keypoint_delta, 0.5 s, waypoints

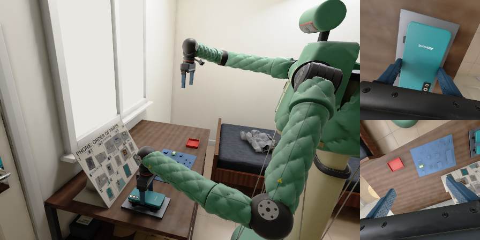R 57 217 1156, 0 100 0, -41 0 -91, 110. L -114 664 728, 0 100 0, -27 0 -96, 76. Camera 720, 2 36 93, 100 -6 0

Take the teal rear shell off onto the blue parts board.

R500500500500500501500500501 L509482560505501516497500484
